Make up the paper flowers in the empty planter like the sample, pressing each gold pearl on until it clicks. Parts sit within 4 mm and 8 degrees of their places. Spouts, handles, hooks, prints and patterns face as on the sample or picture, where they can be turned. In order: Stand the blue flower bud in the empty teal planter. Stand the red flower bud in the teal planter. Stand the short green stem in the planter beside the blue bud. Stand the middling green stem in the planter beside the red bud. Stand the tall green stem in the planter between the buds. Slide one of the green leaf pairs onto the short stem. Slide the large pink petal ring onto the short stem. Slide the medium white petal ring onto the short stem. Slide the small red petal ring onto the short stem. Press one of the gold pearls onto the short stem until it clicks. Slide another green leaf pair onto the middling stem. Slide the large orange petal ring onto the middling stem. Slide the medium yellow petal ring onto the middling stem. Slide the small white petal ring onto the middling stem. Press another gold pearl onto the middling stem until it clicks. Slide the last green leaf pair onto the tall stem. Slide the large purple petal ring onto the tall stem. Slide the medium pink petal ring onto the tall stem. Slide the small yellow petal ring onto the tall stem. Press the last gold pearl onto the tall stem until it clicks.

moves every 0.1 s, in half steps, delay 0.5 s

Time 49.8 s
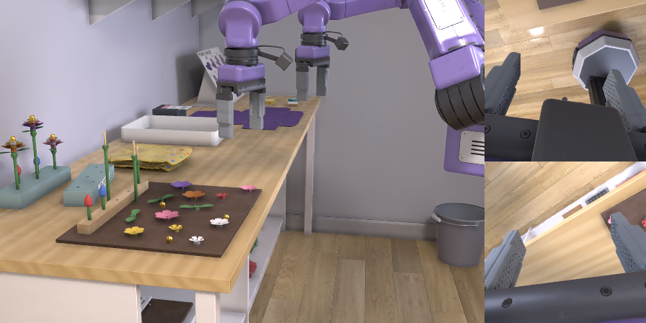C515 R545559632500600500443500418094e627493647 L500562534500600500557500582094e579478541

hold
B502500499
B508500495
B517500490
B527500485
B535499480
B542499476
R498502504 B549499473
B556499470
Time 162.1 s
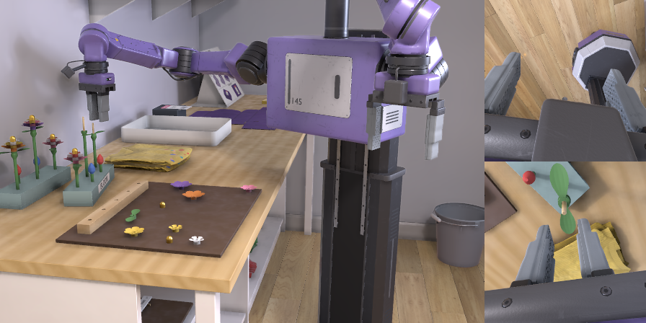C515 R400577658500600500416500555028e455545719 L567562493500600500425500567094e570478572

R596560430
R596562430498496498500
R596562430498494498500
R598562432498494498500
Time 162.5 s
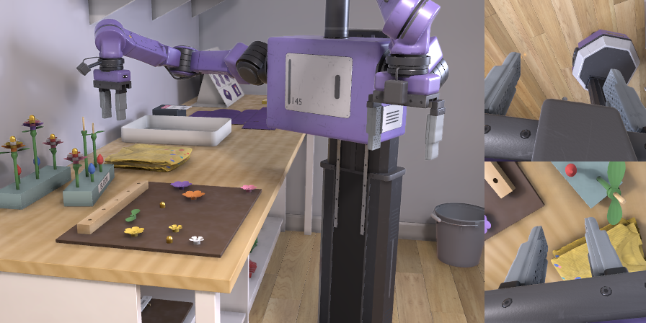C515 R414577648499600500415499552058e454544719 L567562493500600500425500567094e570478572

R598562432498494498500
R596562432
R596562430498496498500e464452419
R596560430498496500500
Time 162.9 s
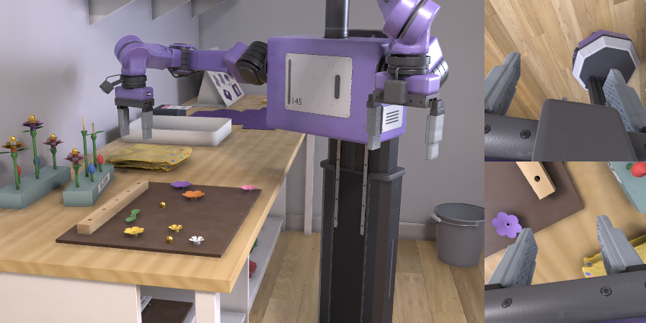C515 R433589634500600501413499549066e452540715 L567562493500600500425500567094e570478572

R596560430498494498500
R592558435498494498500
R575548446
R555534462
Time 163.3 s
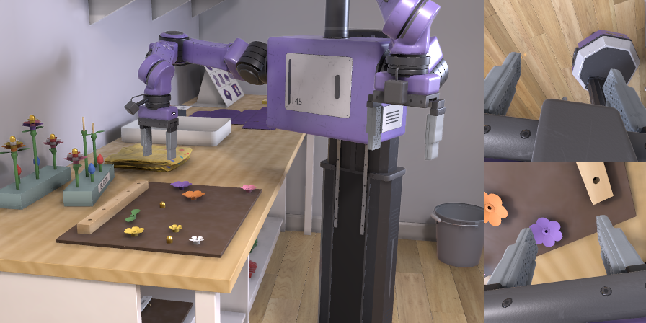C515 R450600622500600501412499547066e446530704 L567562493500600500425500567094e570478572

R530518479
R513508491
hold
hold
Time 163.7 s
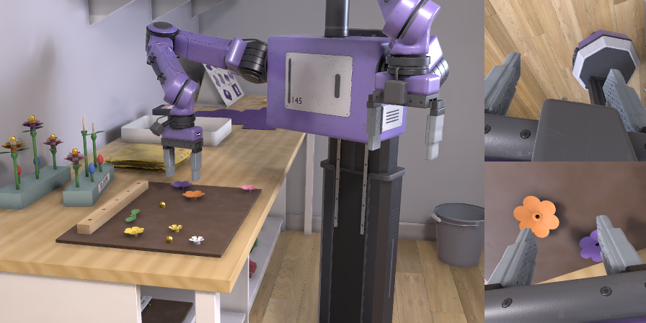C515 R466610610499600501410499543066e441525684 L567562493500600500425500567094e570478572

hold
R500516498500498500500
R500532498500496500500
R498540498
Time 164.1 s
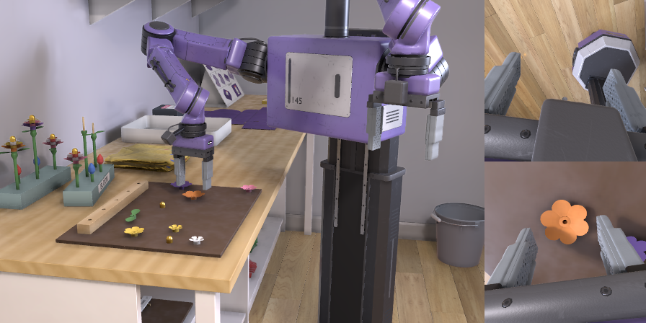C515 R469612608500600500410500543066e440525679 L567562493500600500425500567094e570478572

R498534500
R500520500
R500508500500500500486
R500498500
R500496500
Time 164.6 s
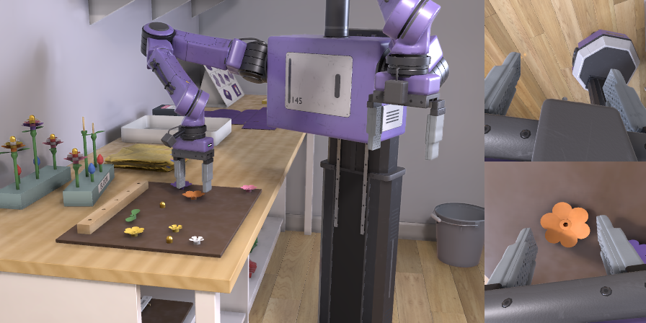C515 R470615607500600500410500543066e440526678 L567562493500600500425500567094e570478572

hold
R500498500
hold
hold
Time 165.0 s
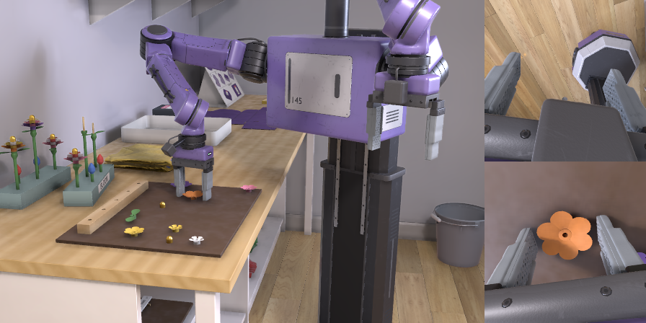C515 R469619607500600500409500542066e439528677 L567562493500600500425500567094e570478572

hold
hold
hold
R500482500
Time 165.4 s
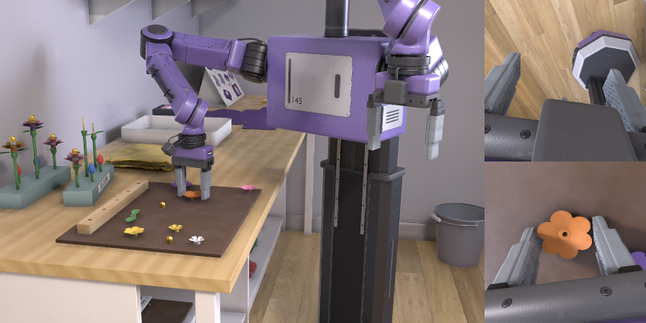C515 R469618607500600500409500542052e439527677 L567562493500600500425500567094e570478572

R496462502500498500494
R479438514
R459428530500494500500
R432428549500494500500
R416438561500490500500
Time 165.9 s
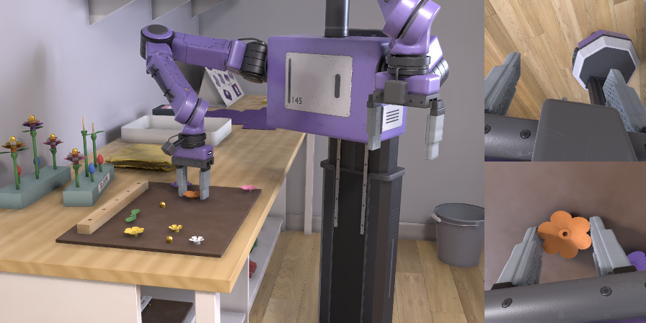C515 R469618607500600500409500542052e439527677 L567562493500600500425500567094e570478572

R406446567500490500500
R404448568500490500503
R404448568502490500500
R404448568502490502500
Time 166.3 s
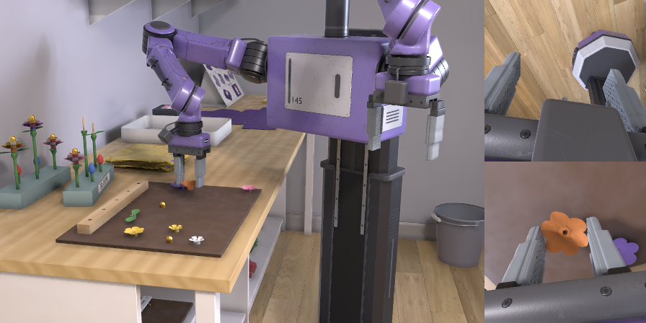C515 R466609609500600500409500541046e441525684 L567562493500600500425500567094e570478572

R402448570502490502497
R402448570502490502500
R402448570502490500500
R402448570502490500500
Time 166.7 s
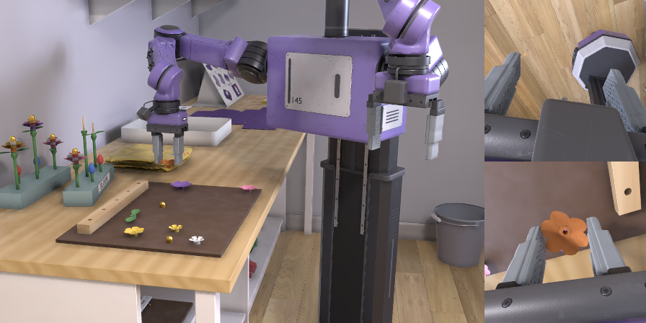C515 R450599621500600499406501535048e446529704 L567562493500600500425500567094e570478572

R402446568502490502500
R402448568502490502500
R402452568502490502503
R406458567502490502500
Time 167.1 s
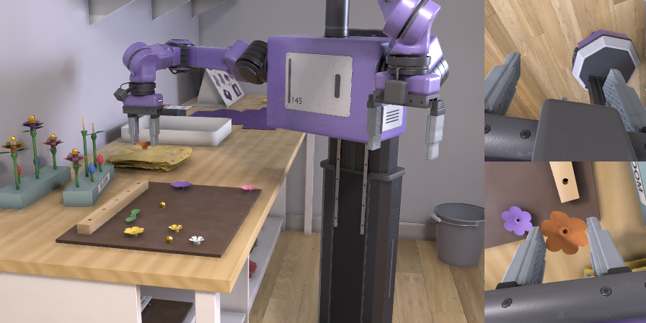C515 R433589633500600499404500529046e452539715 L567562493500600500425500567094e570478572

R423470556502492502497
R442482542502494502500
R466494523
R485498510502498500500
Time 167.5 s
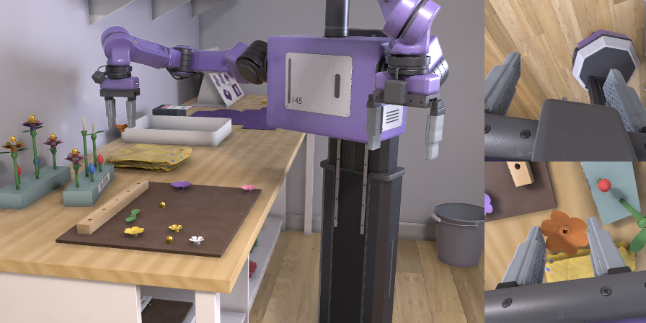C515 R416580645500600499403501523046e454544718 L567562493500600500425500567094e570478572

hold
hold
R500500500500500502503
hold
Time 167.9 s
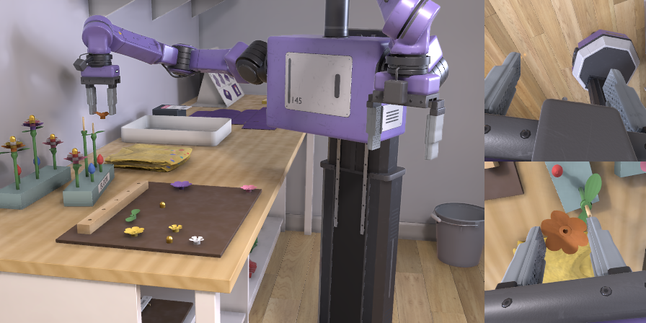C515 R402574655500600499402500518046e454542718 L567562493500600500425500567094e570478572

R500500500500500500497
hold
hold
R489506495
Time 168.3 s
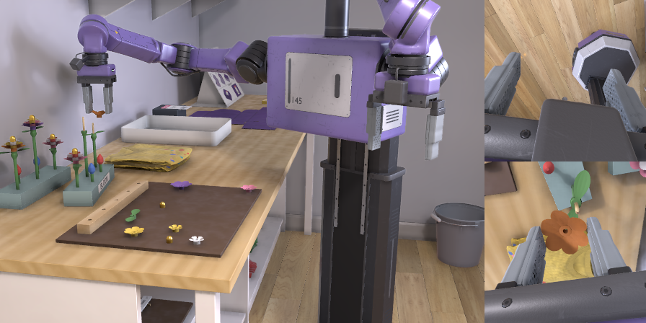C515 R401574656500600500401501517046e453542717 L567562493500600500425500567094e570478572

R481512490
R475514488
R479514490
R485512495
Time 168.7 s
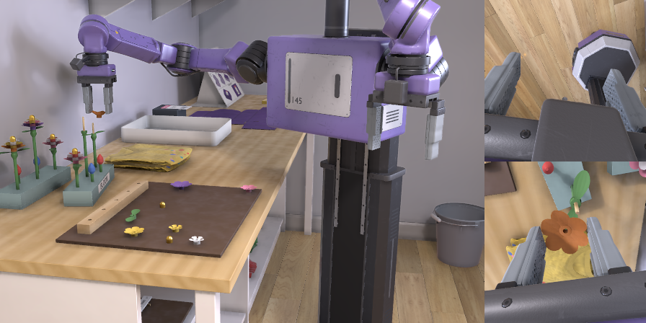C515 R400574656500600500401500517046e453542717 L567562493500600500425500567094e570478572

R494512501
R500512502
R502512502
R502510502
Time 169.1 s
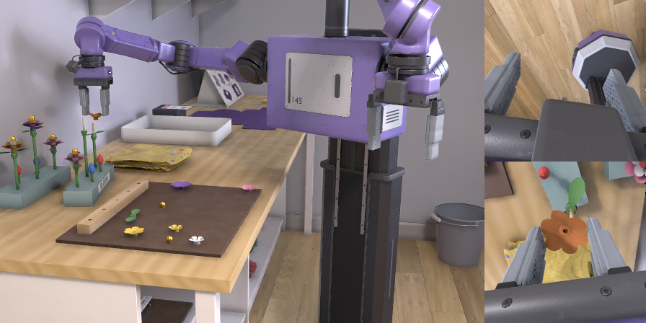C515 R398575655501600500401501517046e452539716 L567562493500600500425500567094e570478572

hold
hold
hold
hold
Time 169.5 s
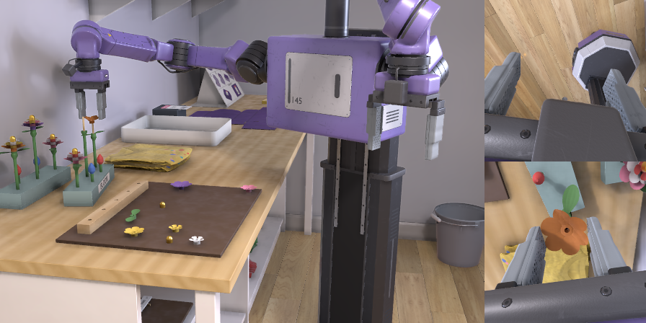C515 R396577655500600500401500517047e452538715 L567562493500600500425500567094e570478572

hold
R500512498500500500505
R500526498
R500536500
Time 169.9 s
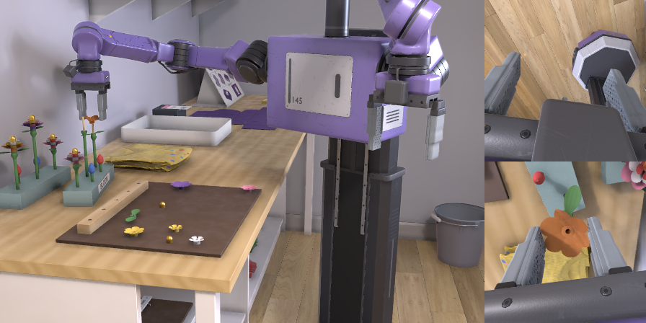C515 R396578655500600500401500517046e452539716 L567562493500600500425500567094e570478572

R500532500
hold
R500508500500500502510
hold
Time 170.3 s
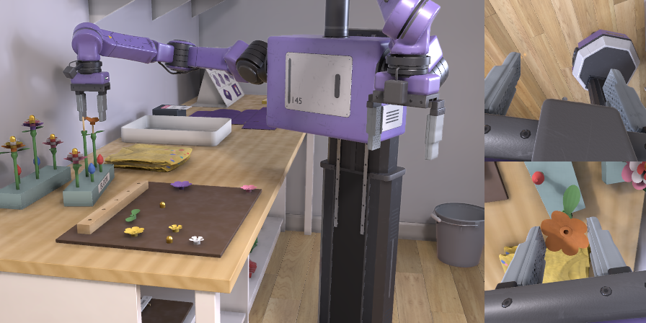C515 R396580655500600500401500517051e452539716 L567562493500600500425500567094e570478572

hold
hold
hold
hold
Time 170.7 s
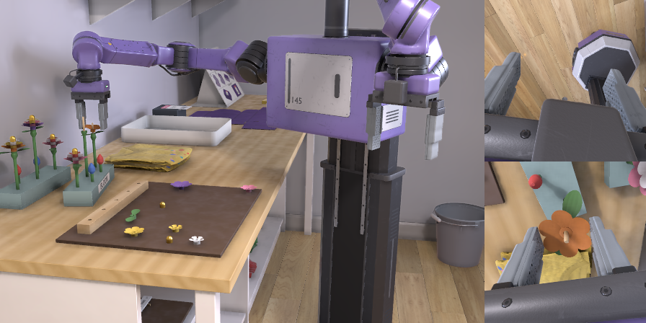C515 R396585655500600500401500517051e452540716 L567562493500600500425500567094e570478572

hold
hold
hold
R500482500
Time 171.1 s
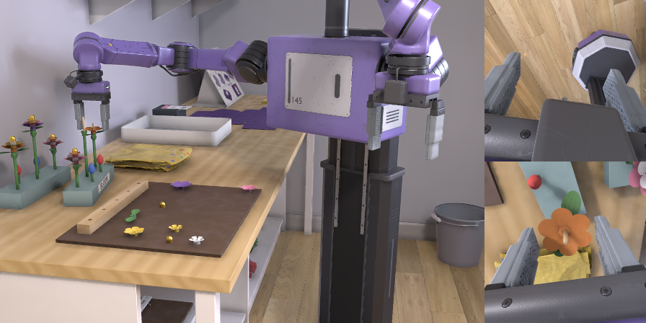C515 R396585655500600500401500517061e453541716 L567562493500600500425500567094e570478572

R502462498
R507436485
R513422471500498500500
R526424441
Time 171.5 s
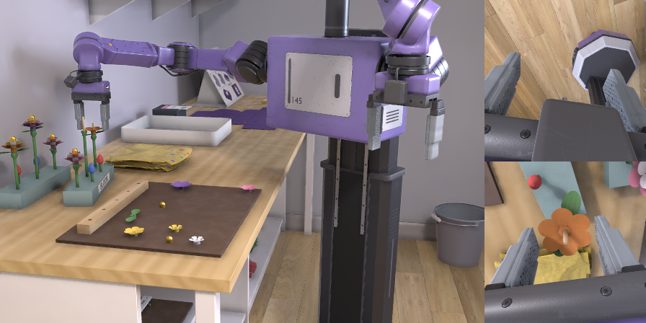C515 R396585655500600500401500517061e453541716 L567562493500600500425500567094e570478572

R538438416500496498500
R546458397500494498500
R547474389500494500492
R549496387500494500500e480458440
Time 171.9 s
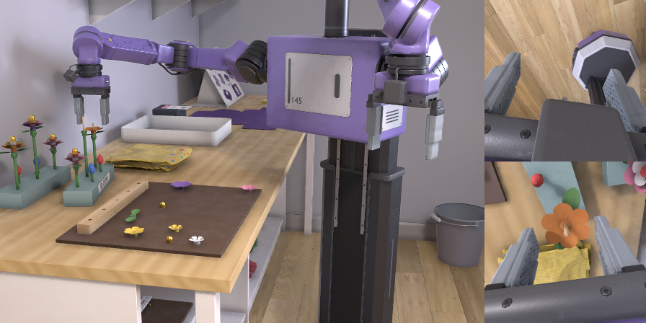C515 R397578653500600500401500517061e451537715 L567562493500600500425500567094e570478572

R549514389e480470436
R550534391498494500500
R548548395498494500500
R546558397
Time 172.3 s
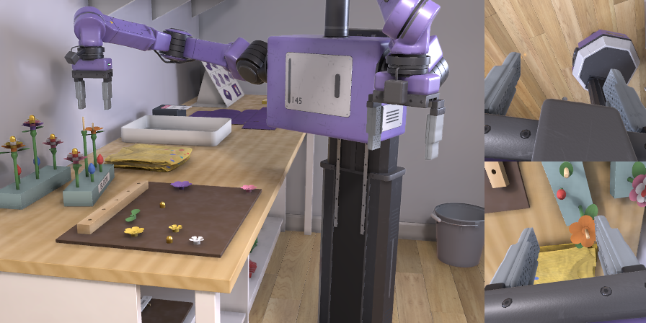C515 R403567639500600500401500514061e448526706 L567562493500600500425500567094e570478572

R544560397498496498500
R544562397498494498500
R544562399498494500500
R544562399498494500500
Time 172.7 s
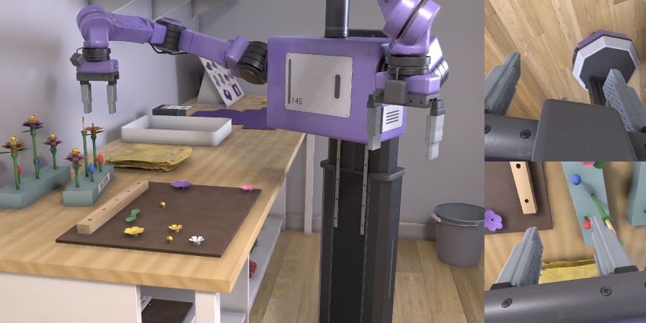C515 R410568621500600501401500512053e445522697 L567562493500600500425500567094e570478572

R544562399498496500500
R546562397498496500500
R544562397498496500500
R544560397498494500500
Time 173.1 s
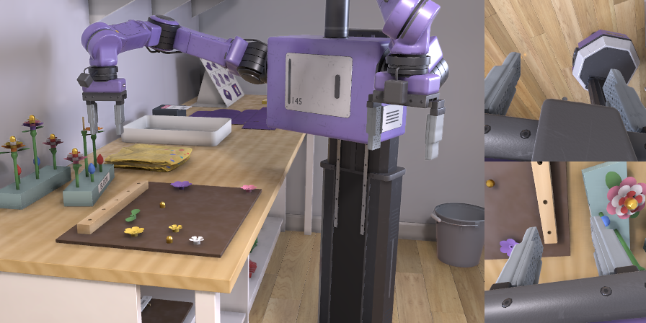C515 R418579603500600501400500508053e442520683 L567562493500600500425500567094e570478572

R544562399498494500500
R544562399498494500500
R544562399
R543560401498496500500
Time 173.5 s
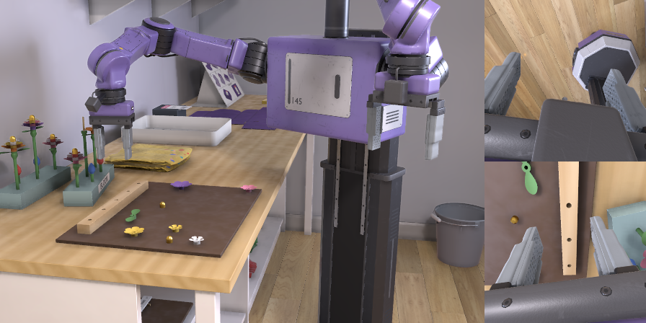C515 R426589585500600501400500505053e441522666 L567562493500600500425500567094e570478572

R541556406498496502500
R533546424498496502500
R523534446
R511518471498498500500
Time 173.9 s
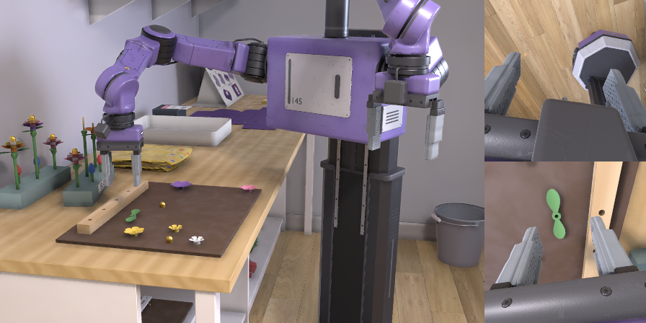C515 R435602564500600501400500502053e445529643 L567562493500600500425500567094e570478572

hold
R500502498
hold
hold
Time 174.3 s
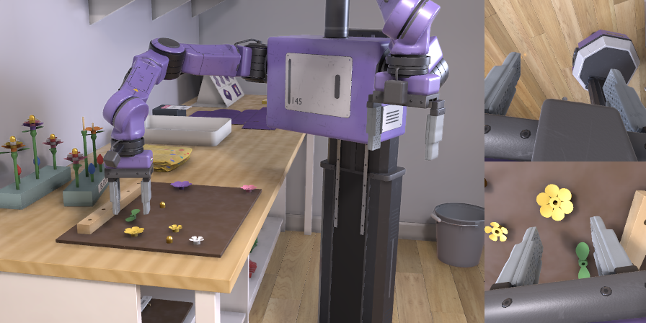C515 R441610550500600501400500499053e452535630 L567562493500600500425500567094e570478572

R498516498
R498530498
R498538498
R498532500
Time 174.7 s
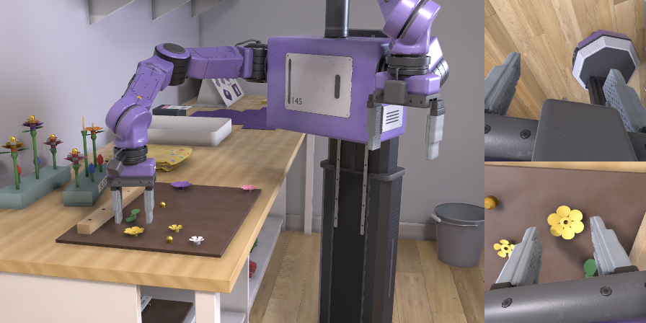C515 R443612546500600500400500499053e455537627 L567562493500600500425500567094e570478572

R500520500
R500508500500500500485
R500498500
hold
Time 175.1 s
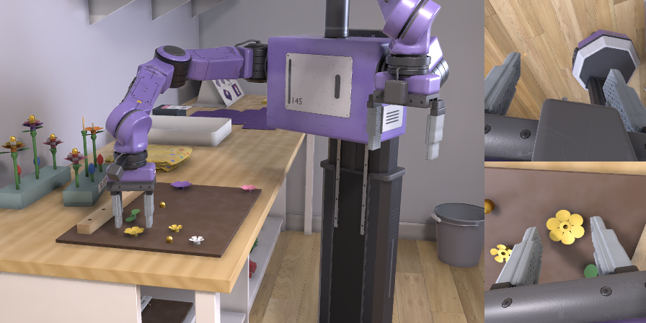C515 R443616546500600500400500498053e455539626 L567562493500600500425500567094e570478572

hold
R500498500
hold
hold
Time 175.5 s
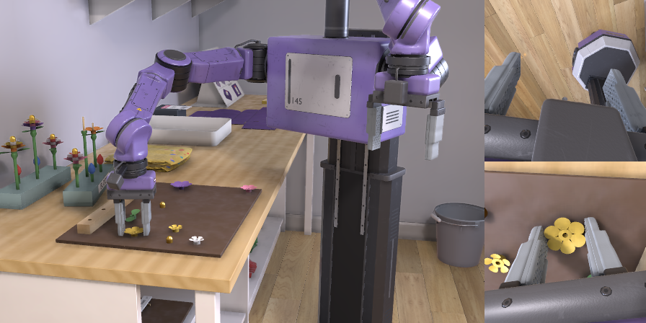C515 R442619546500600500400500499039e455541625 L567562493500600500425500567094e570478572

hold
hold
hold
R498482502
R497462506500502500500
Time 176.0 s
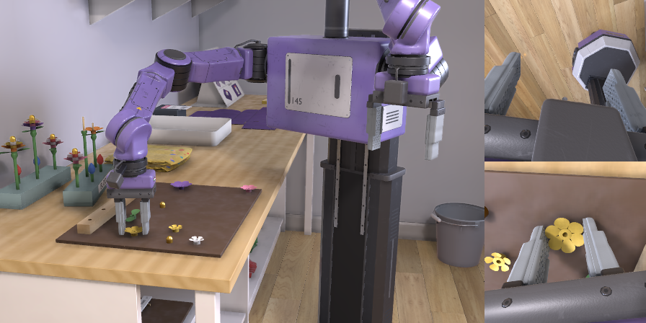C515 R443618546500600500400500499039e455541626 L567562493500600500425500567094e570478572

R490436525498506500500
R481424550500510500500
R469424577500516500500
R459434596500520500500
R456442607500522500500
R455444611502522500500
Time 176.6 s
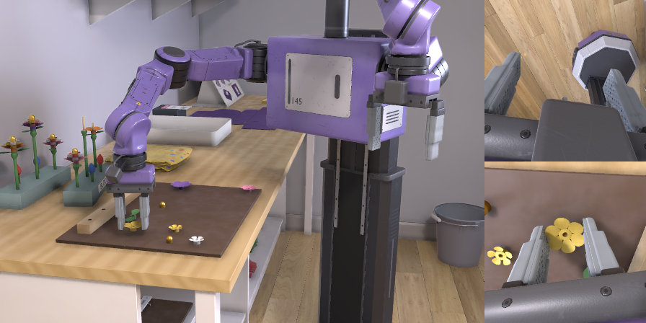C515 R442614546500600500400500499038e455539626 L567562493500600500425500567094e570478572

R457442611502522500500e470472607
R457442611502522500500e478476609
R454444609502524500500e486480608
R455444611502524498500e492486605
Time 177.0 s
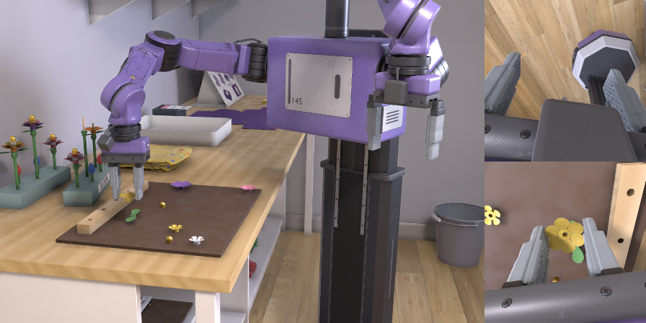C515 R437602560500600499400500509038e447530639 L567562493500600500425500567094e570478572

R455444611502524498500
R455442611502522500500
R454444609502522500500
R454444609502522500500
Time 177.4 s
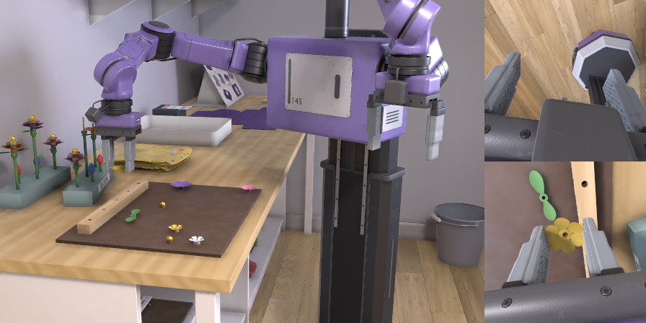C515 R429591580499600499403499522038e441524660 L567562493500600500425500567094e570478572

R454444609502524500500
R455444611502524500500
R455444611502522500500
R455450611502522500500
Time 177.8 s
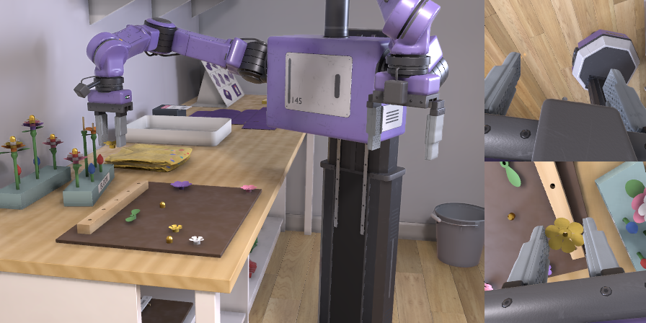C515 R421581599500600499407500536038e441522679 L567562493500600500425500567094e570478572

R453470613502524500500
R453498615502524500500
R453524613502524500500
R456540605502522500500
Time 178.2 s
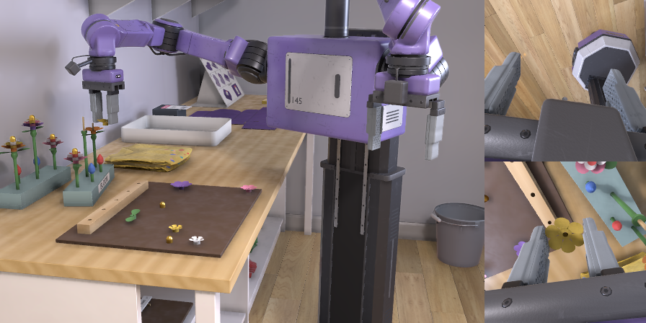C515 R413571619500600499413500549038e444523695 L567562493500600500425500567094e570478572

R464540586502518500500
R474532563502512500500
R485518536
R493508515502504500500
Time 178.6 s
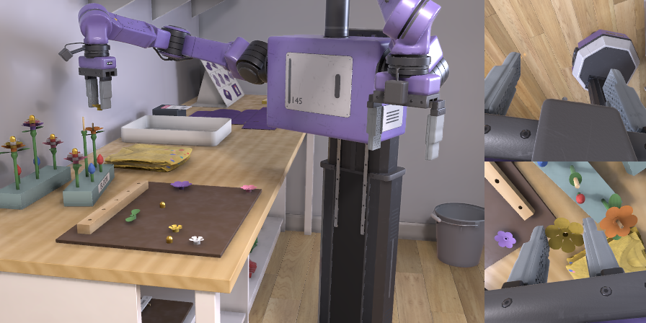C515 R405567639500600499421500561038e448528707 L567562493500600500425500567094e570478572

hold
hold
hold
R494508503
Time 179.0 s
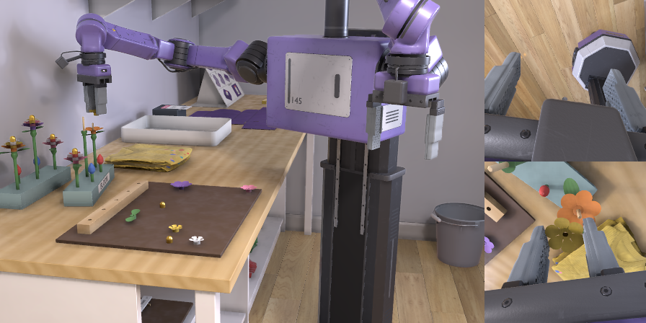C515 R399574654500600499427501569038e452539716 L567562493500600500425500567094e570478572

R486516503
R484520504
R486518503500502500500
R490514503
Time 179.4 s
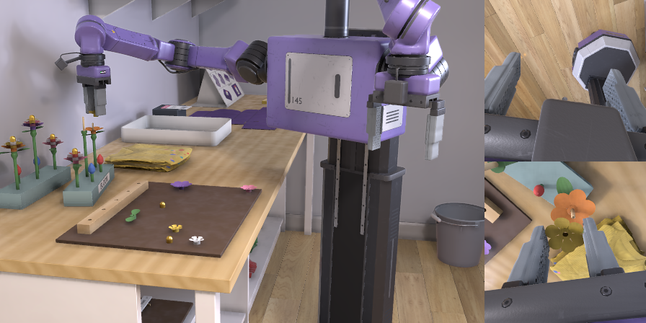C515 R399574654500600500428500569038e452539716 L567562493500600500425500567094e570478572

R496514500
R500512500
R502512500
R500508500
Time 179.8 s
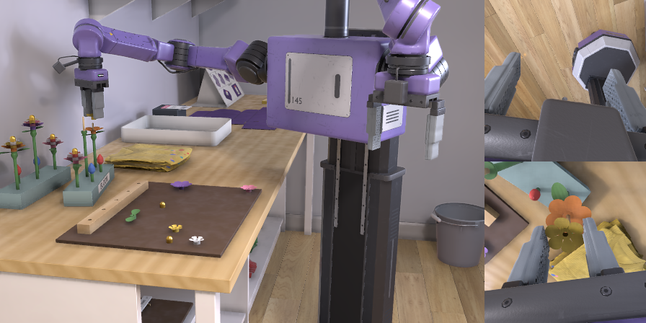C515 R397577654500600500428500569038e452539715 L567562493500600500425500567094e570478572

hold
hold
hold
R500508500
